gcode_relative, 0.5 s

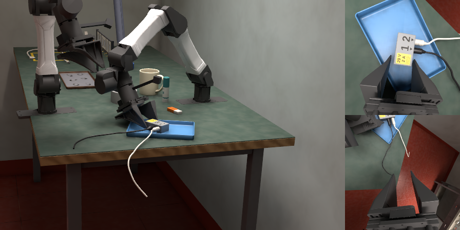R 375 -203 1023, 38 27 -88, 81 37 46, 40. L 332 -17 821, 47 27 -84, 46 -89 -3, 54. Camera 1860 -604 1352, -88 38 -29, 39 92 4

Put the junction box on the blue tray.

T2 G91 G1 X-8.9 Y-2.1 Z23.0
